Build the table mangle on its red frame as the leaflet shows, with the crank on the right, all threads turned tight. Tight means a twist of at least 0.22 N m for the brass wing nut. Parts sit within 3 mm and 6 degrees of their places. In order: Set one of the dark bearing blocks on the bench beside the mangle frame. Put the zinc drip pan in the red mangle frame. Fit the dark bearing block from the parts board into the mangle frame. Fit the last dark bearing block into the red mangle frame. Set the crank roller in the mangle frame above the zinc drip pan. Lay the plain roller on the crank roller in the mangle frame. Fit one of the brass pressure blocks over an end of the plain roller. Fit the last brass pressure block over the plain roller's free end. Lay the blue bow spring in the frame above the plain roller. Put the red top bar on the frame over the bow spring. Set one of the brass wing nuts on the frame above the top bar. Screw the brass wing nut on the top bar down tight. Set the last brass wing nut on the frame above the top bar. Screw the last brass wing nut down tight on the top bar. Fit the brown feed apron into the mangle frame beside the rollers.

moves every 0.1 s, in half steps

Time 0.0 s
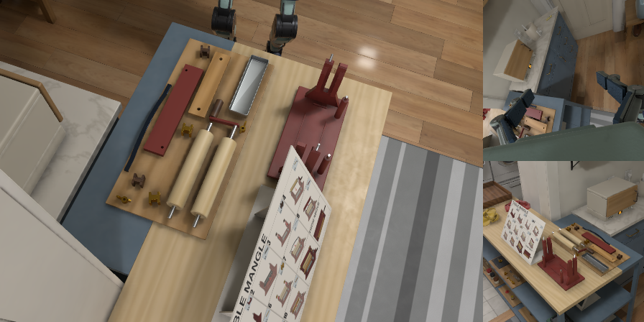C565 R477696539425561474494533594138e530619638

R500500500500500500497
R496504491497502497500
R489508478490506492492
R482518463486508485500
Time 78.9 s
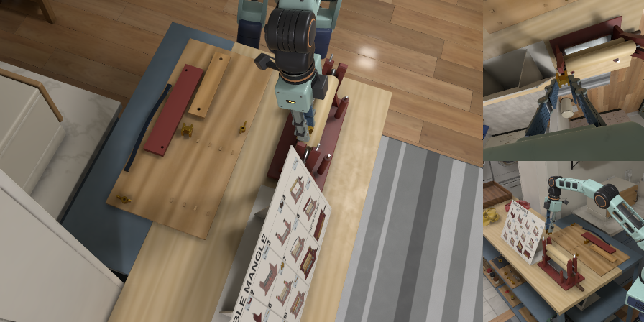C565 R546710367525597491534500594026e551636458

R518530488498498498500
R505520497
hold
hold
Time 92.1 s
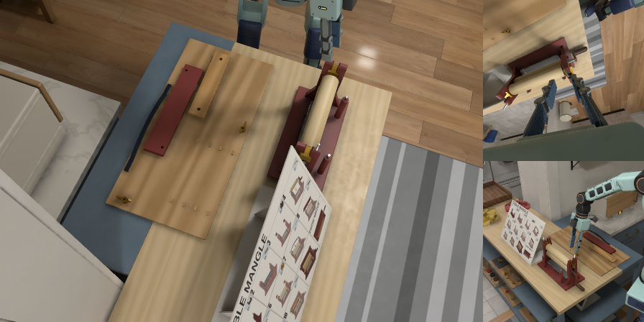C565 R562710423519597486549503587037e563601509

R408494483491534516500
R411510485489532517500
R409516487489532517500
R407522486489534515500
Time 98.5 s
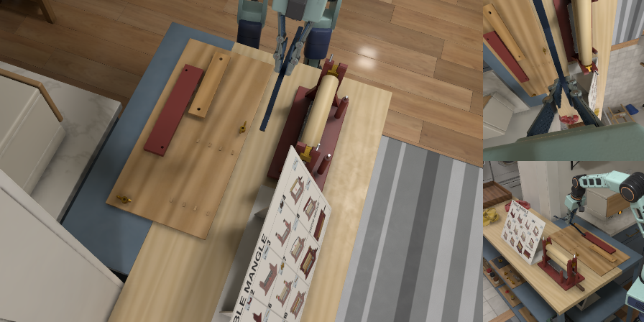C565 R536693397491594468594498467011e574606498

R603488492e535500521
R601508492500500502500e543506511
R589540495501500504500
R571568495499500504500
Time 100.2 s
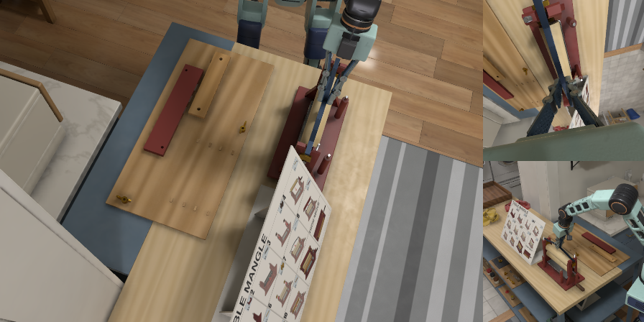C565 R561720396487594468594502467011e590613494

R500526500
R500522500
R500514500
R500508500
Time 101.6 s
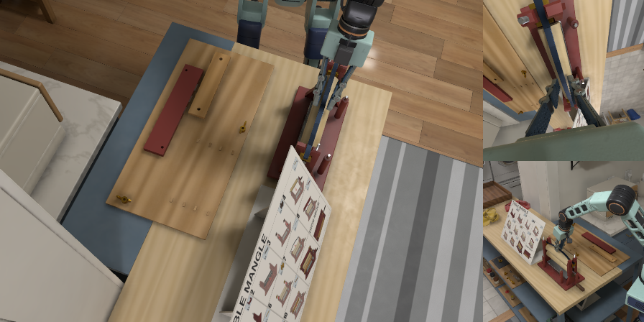C565 R561724396487594468594502467022e590614492

R477458507
R451466511503500497506
R421490515507500492500
R403516517506498490506
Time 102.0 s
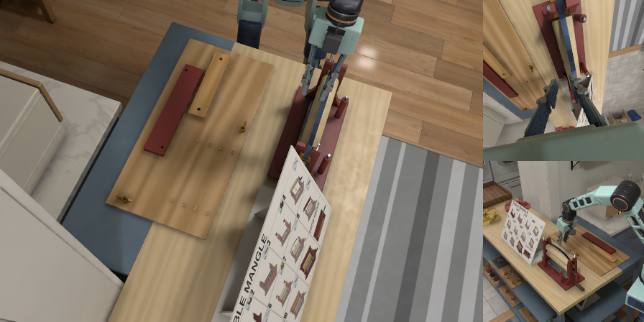C565 R551717398489595470594500467030e584611493

R394530521505498493500
R395530523501500496506
R398532523498500498500
R398534521497500503506e458506477
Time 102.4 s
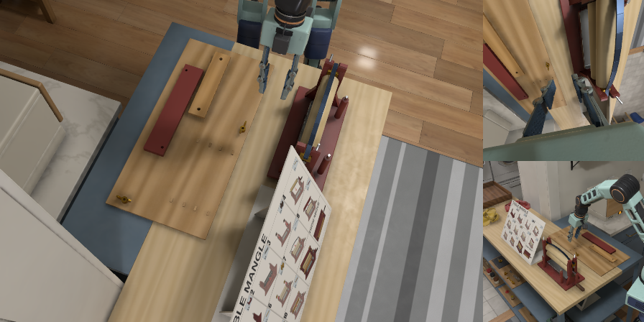C565 R528724403493596472595497468042e570611487

R398536521497502507500
R398538521500502508506
R397538523505502503500
R398538523510500498506
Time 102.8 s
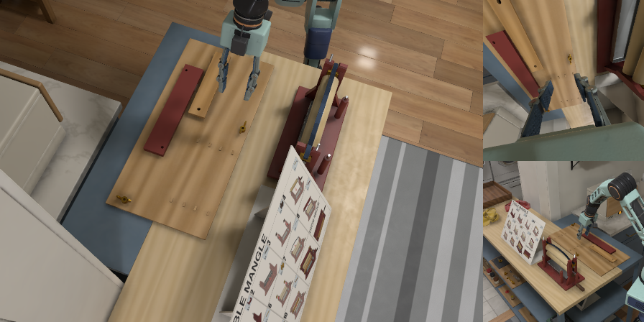C565 R506732408490596473594500467053e561614480

R400542522514500491500
R404544519517500484506
R402546520520498481500e415574439
R404550521520498479505e408584445
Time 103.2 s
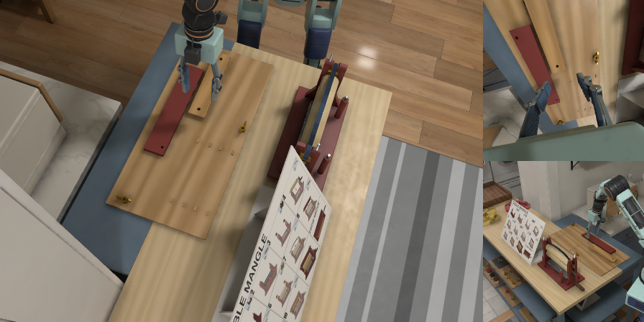C565 R484742412500599486594495468065e544627467

R412554519515500482500e409582459
R422554517510500488500
R449546511507500492500
R473536506503500497500
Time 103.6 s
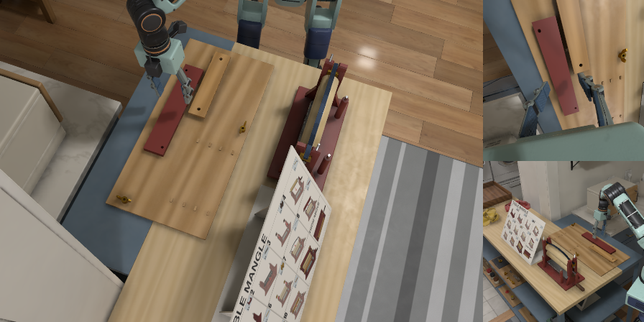C565 R467753416512599496594488467070e526643460

R490520502
R498504500498500502503
hold
hold
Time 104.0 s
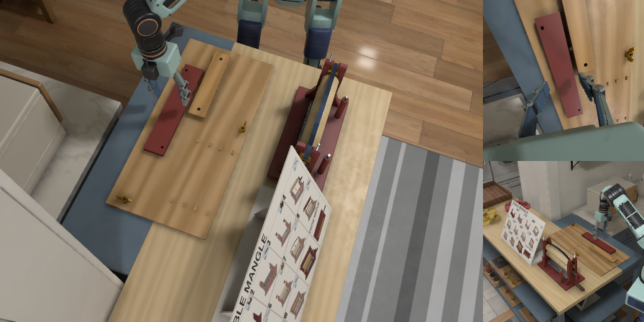C565 R466756416511599496594488467073e525645460

R500502498500500500500
hold
R500500500
hold
hold
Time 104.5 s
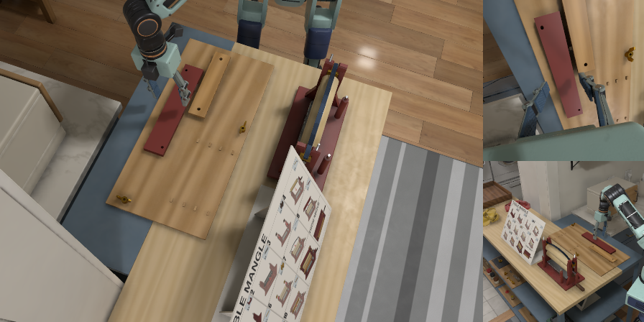C565 R466756416511599496594488467073e524645460

R502514498500500500489
R505528497
R505536497
R504534499
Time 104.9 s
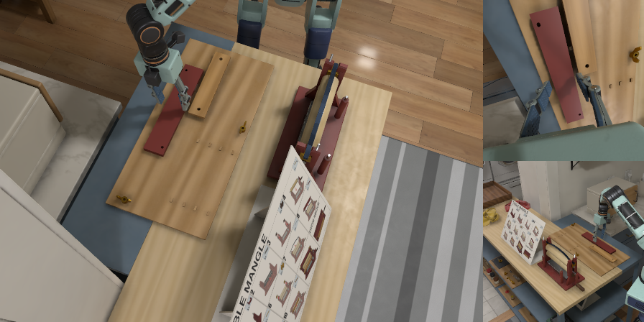C565 R467762416512599496594488467062e524648459

R502526500
R502518500
R502510500
hold
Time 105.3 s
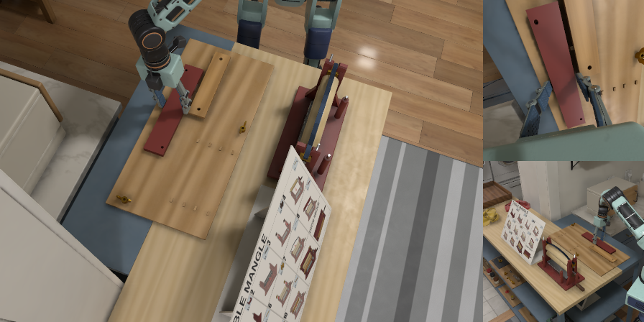C565 R467765416511599496594488467062e523650458

hold
R500500500500500500482
hold
hold
hold
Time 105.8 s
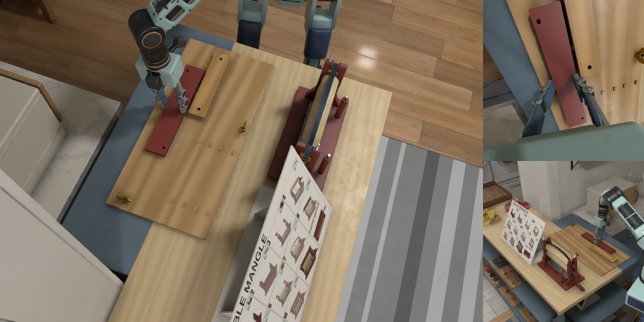C565 R467765416511599496594488467045e523650458

hold
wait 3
R502494500
R502484498498500502516
R503478495492500508500
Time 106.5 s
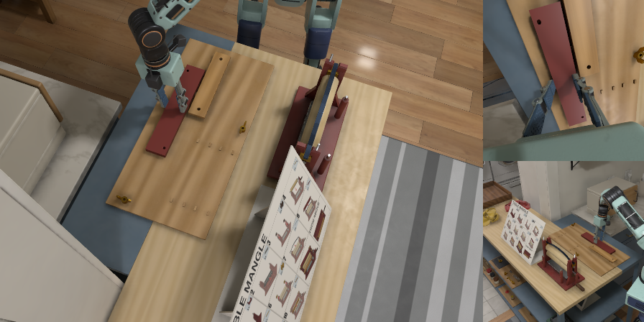C565 R467764416511599496594488467044e524648458

R503478493487502515532
R504476491486502520500
R504474491486502520517
R504478491487500515500
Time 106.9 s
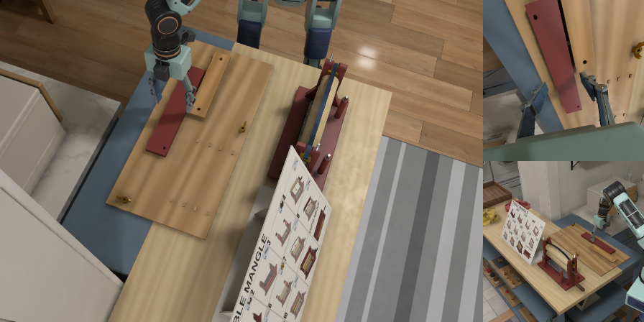C565 R468759414500599486594496467079e531638462

R501486496492500510500e520480508
R500494498497500505500
hold
hold
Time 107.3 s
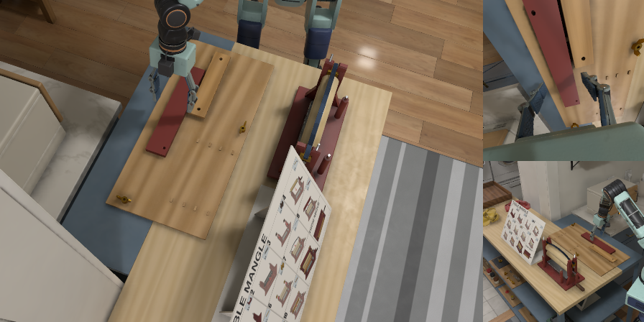C565 R468756413493598481594500467084e534635463

hold
R499508496506500499495
R498516492511500495490
R498522490513500495500
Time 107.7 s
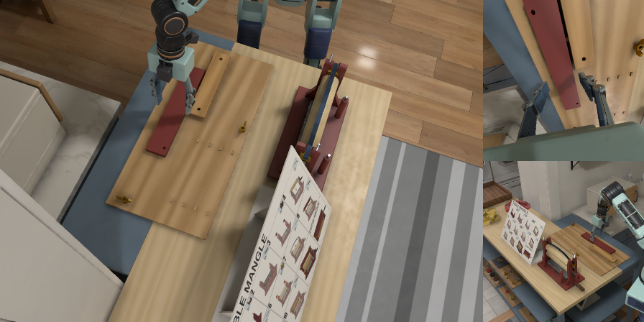C565 R468758412495599485594500467073e533639461

R496526493511500495500
R499530494
R498530498502500500500
R500524500
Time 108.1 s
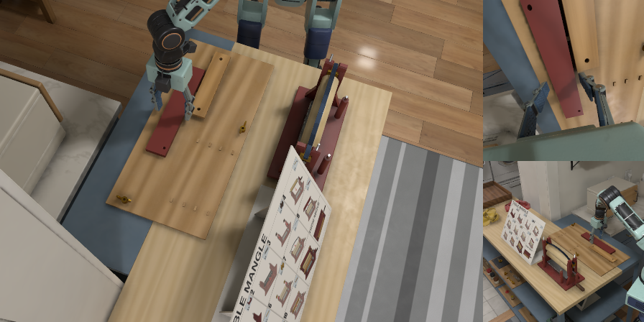C565 R468765411497600491594500467074e532646457

R500516498
R500508498
hold
hold
R500500500500500500470
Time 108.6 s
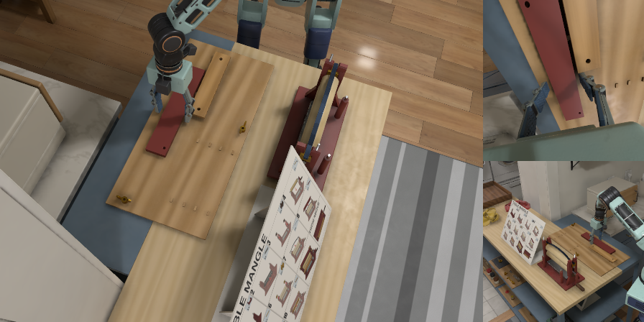C565 R468766411497599491594500467074e531647456

hold
hold
hold
hold
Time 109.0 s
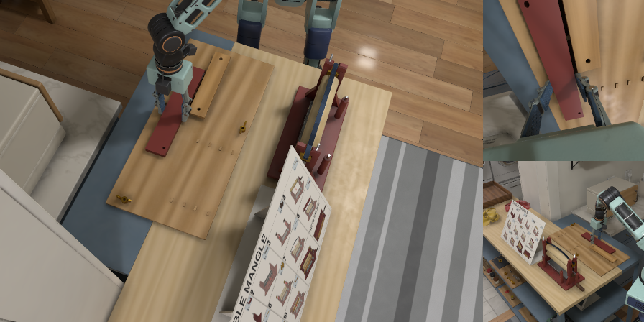C565 R468766411497600491594500467055e531647456

hold
hold
hold
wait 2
R500486500
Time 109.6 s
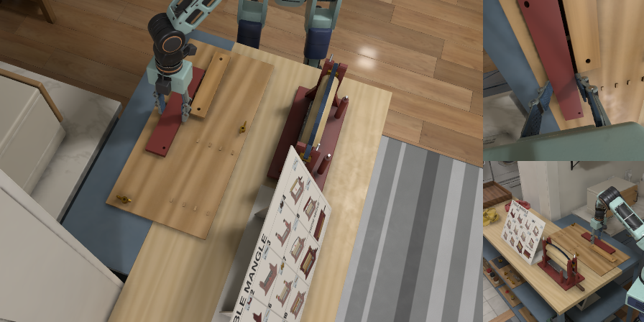C565 R468766411497600491594500467055e531647456

R502470500
R514448497
R531432493
R555432490498500502500e557450516
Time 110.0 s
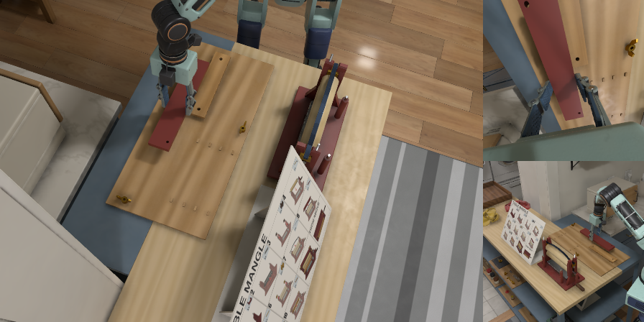C565 R472754410496599490594500467055e535640459

R572436484495500505500e570446519
R584436481493500506500e574442529
R584438483491500506500e569444536
R584442483489500505500e564446541
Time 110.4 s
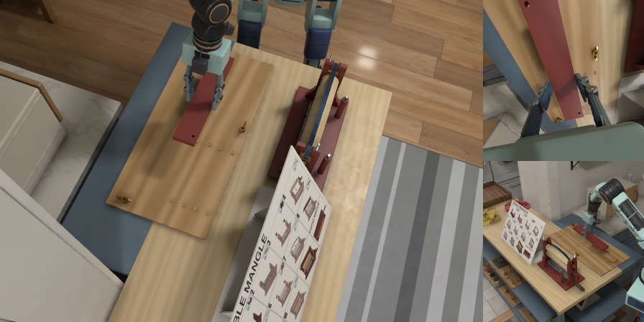C565 R488742406492598484594502467055e551627466

R584444483490500502500
R588444481492500500500
R588446481
R588448482503500495500
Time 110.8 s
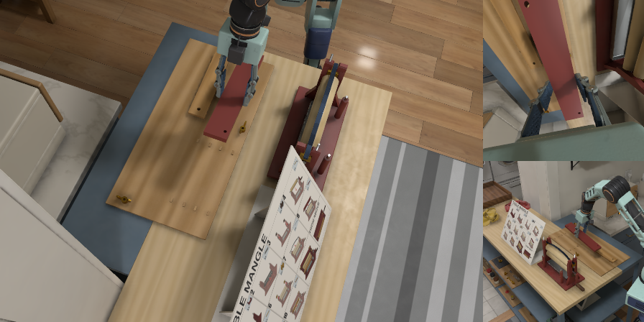C565 R510729402491597478594501467055e563618475

R588450482507498494500
R592450480511498493500
R590452480513500495500e544506503
R594456479514500497500
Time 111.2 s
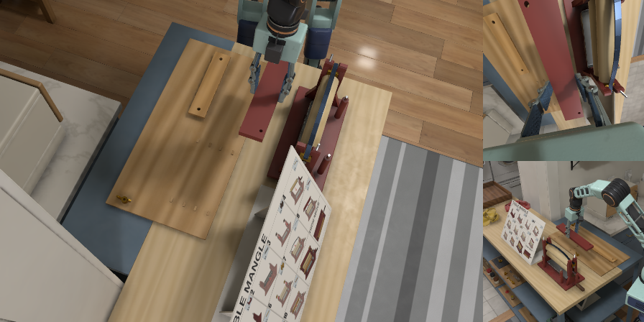C565 R530718398495599486594500467055e573616479

R594460479510500498500
R590468480506500499500
R582478482
R561494487
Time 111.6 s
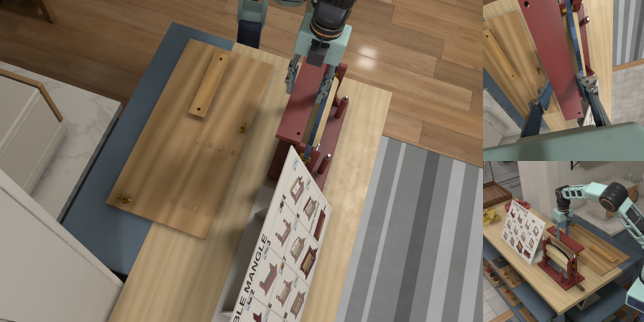C565 R547712394495599490594501467055e580618480

R539506489
R517506494
hold
hold
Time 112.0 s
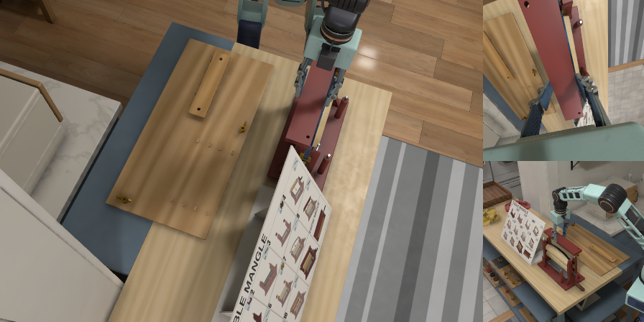C565 R552713392496599489594501467055e582618480

hold
R518500496502500498500
R533500493
R533500493e520510498
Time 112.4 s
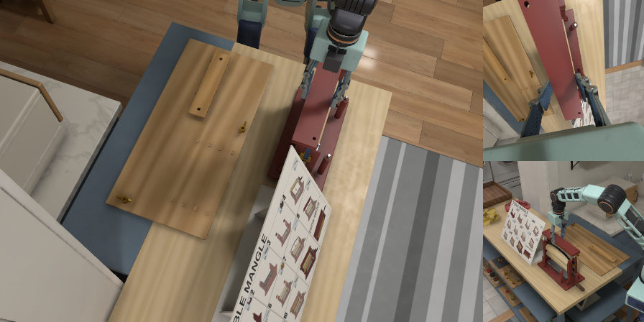C565 R557713391497599490594500467055e583619479

R524502497e516508498
R514504497
R505508497
R504514499
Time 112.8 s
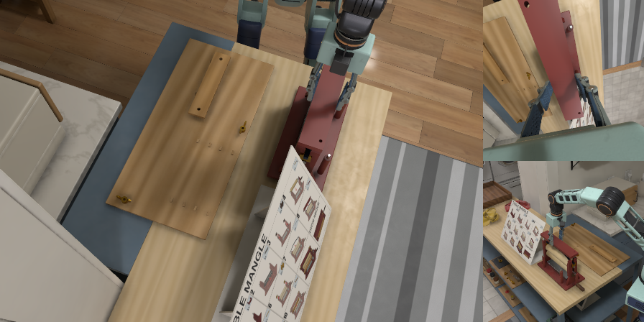C565 R559715390497599490594500467055e585620479

R502518500
R500522500
R498526500
R498524502
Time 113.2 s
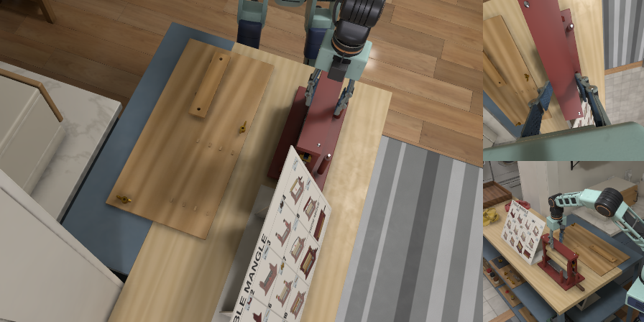C565 R559720391497599490594500467055e586622477

R500516502
R500506500
hold
hold
R500502500500500500511
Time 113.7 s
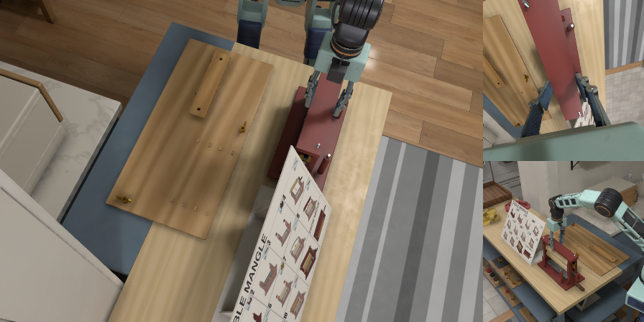C565 R559721391497599490594500467055e586622477

hold
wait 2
R500500500
hold
hold
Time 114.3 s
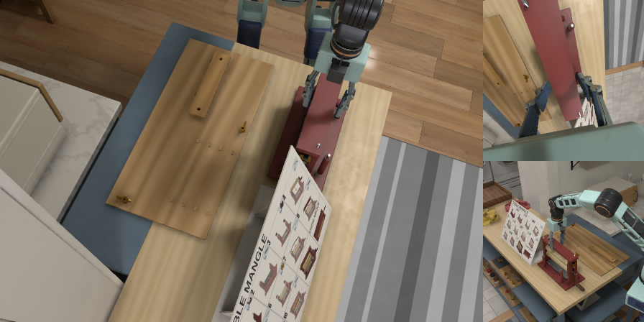C565 R559721391497599490594500467066e586622477

R500482500
R498464498
R480448494496500501500
R457446491492500502500
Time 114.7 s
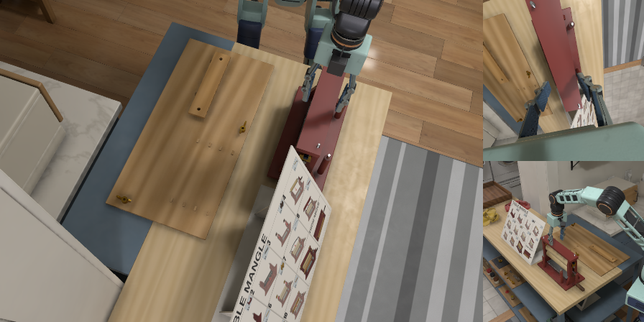C565 R558715390496599489594500467066e584620479

R427470483486500503500
R403504477480498504500
R396524474479498505500e465498489
R396528474480500502500e464502484
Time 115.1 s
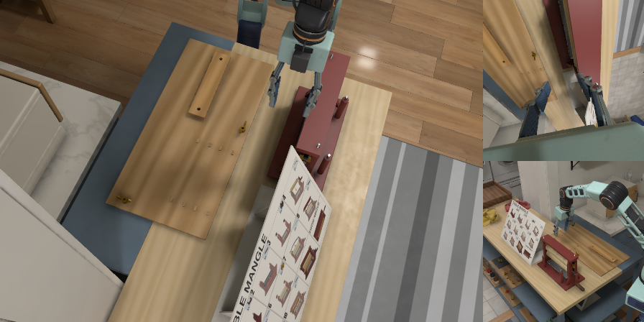C565 R536714385494596474595498468066e577618479

R398532475482500504500
R396536474487500507500
R400536473491500506500
R400538475495500507500
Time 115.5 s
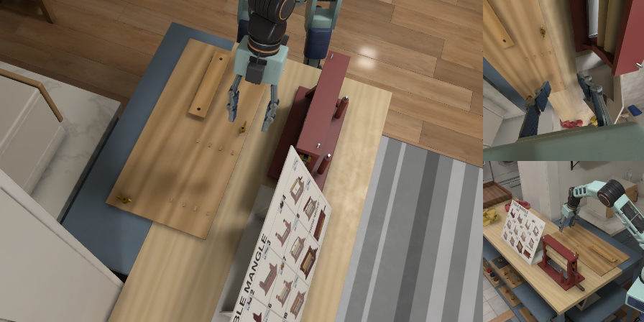C565 R513721379490594467595498468066e567622471

R398540475497500507500
R398542474497500507500
R400542475497500507500e447552456
R400544475497500507500
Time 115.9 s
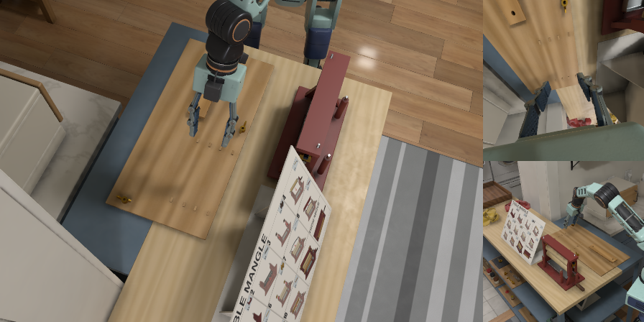C565 R494729375487593466595502468066e555632461

R402546473493500506500
R401546471485500505500
R403544470477498507500
R405546470473498506500
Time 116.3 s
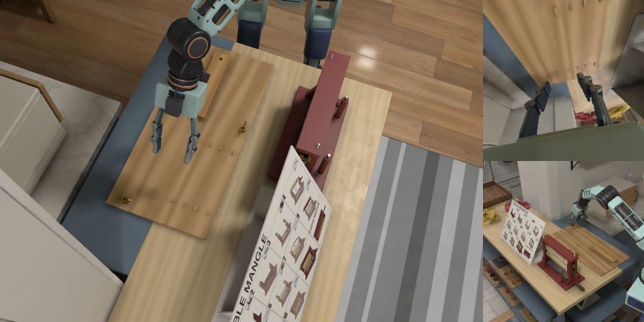C565 R472739368483589458595504469066e539642457

R407548467468498505500
R407548467466498505500
R413546466471498506500e405558517
R423544466477500505503e424570509
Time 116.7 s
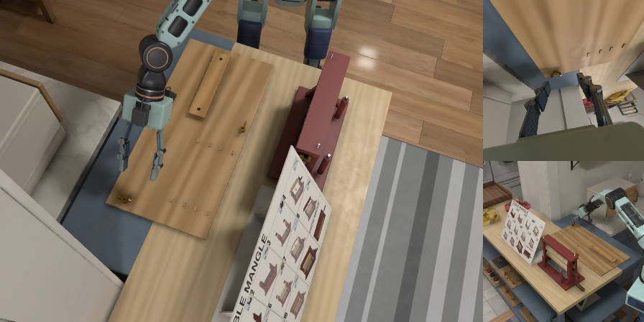C565 R452750361481578440596501470066e518653459

R446538471484500503500
R469528478490500502500
R489512486
hold
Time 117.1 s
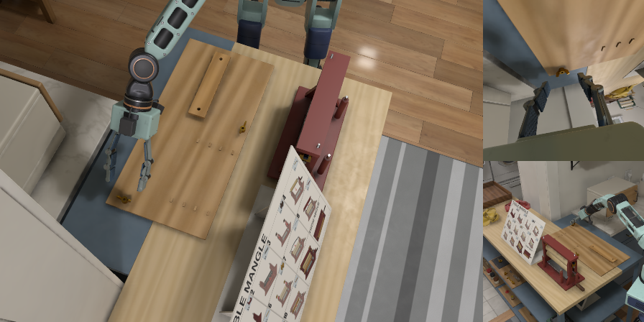C565 R443756357480573434596500470069e510664459

R502500498498500500500
hold
hold
hold
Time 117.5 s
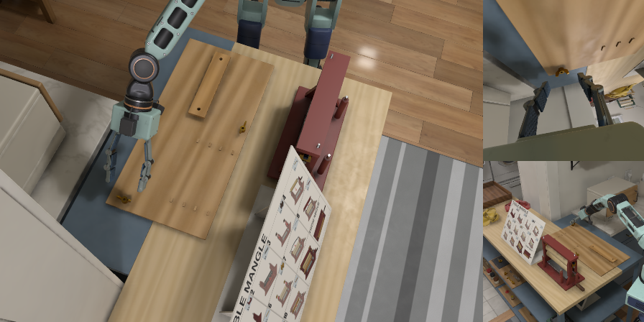C565 R443757356480572434596500470069e510664459

R495512489500504500493
R490522475500508500489
R491528469500508500500
R488526472500508502500
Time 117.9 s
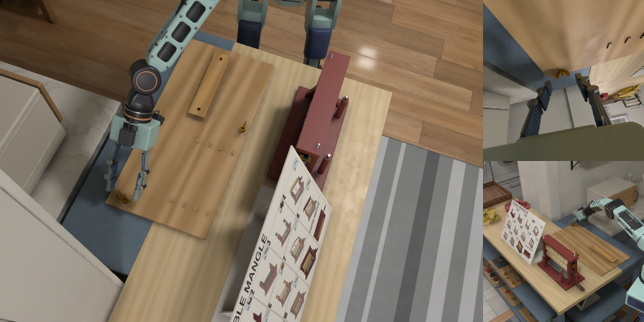C565 R442761352477572435594500466058e512672456

R490524475
R493522479
R493516485
R493512489
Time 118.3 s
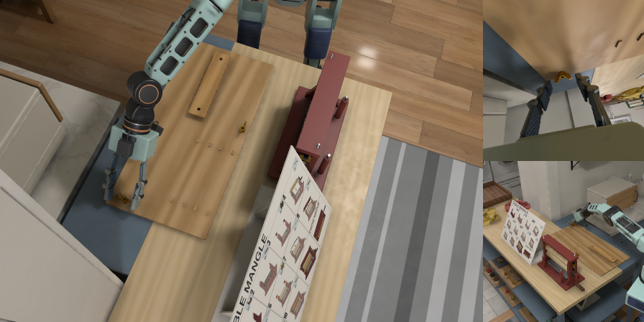C565 R440765347475572436594500465058e512683455

hold
hold
R500500500
R500500500500500500470
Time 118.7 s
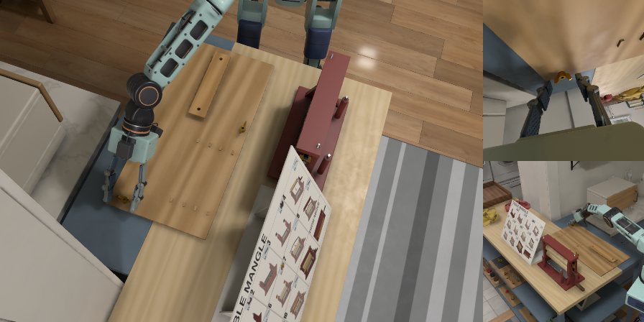C565 R440766347475572435594500465058e511686455

hold
R500500500
hold
hold
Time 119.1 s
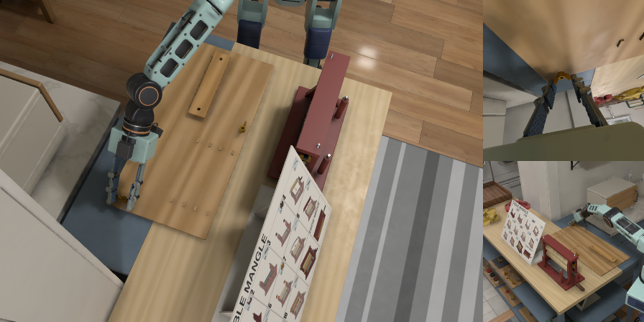C565 R440766347475572435594500465038e511686455

hold
hold
hold
R500488502
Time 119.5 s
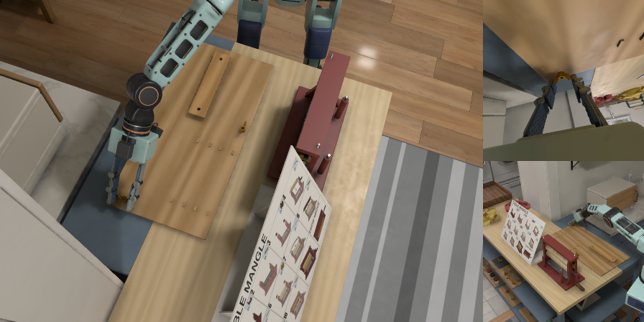C565 R440766347475572436594500465037e511686455

R504476507
R517470529
R534474552502500498500
R549480571505500497500
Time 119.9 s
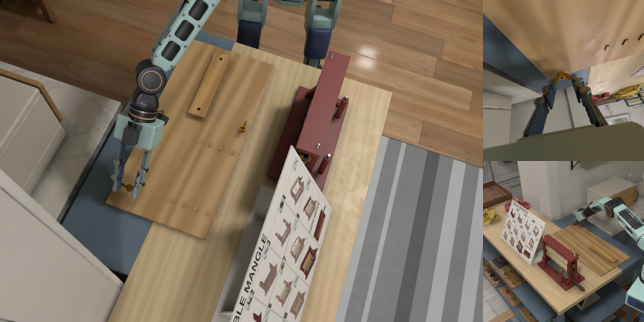C565 R445760355475572435593500464037e513669456

R555486582512500497500
R558490587510500498500e501400543
R554496588e470416568
R542502571e427452588
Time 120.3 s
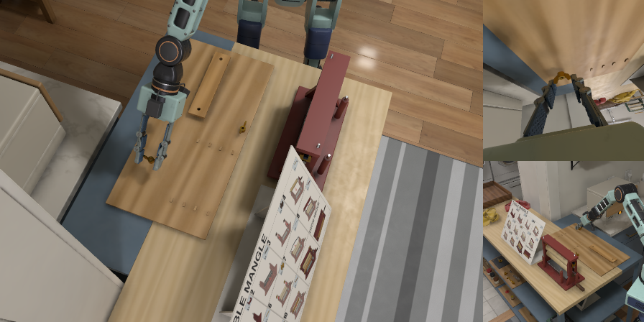C565 R455758371475575439593502464037e509647468

R529506549e406492595
R520502534498498498500e411514589
R519494529494498499500e426520582
R515492530494498499500e449514565
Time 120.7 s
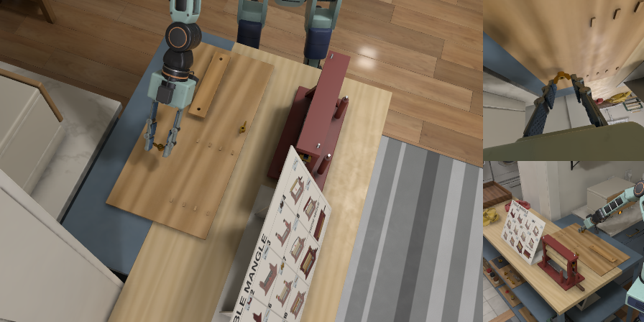C565 R462758381476574438593501464037e491647487

R523498538494500499500e456514561
R533504554496500501500e455514574
R535506558496500501500e460518568
R526510543
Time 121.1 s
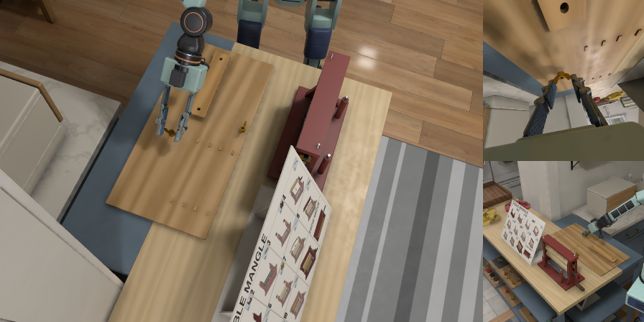C565 R468759392475572435593500464037e481651502

R517512523
hold
hold
R498500500
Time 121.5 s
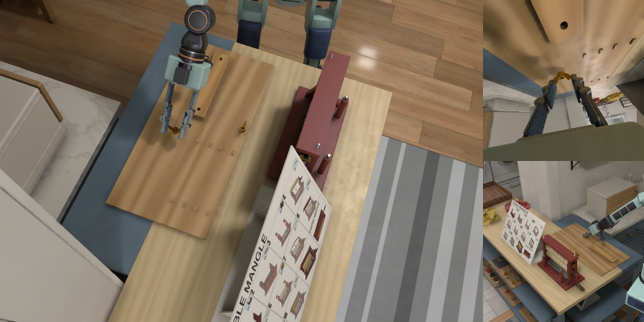C565 R470761394475572435593500464037e480652504

hold
hold
hold
R498502500
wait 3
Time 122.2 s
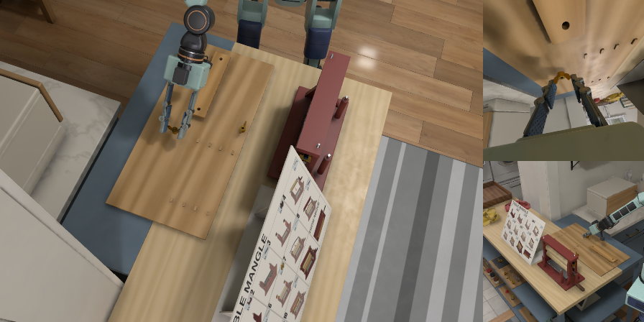C565 R469761394475572435593500464037e480652504

R507508503500498500500
R511518506
R510518506
R507516505
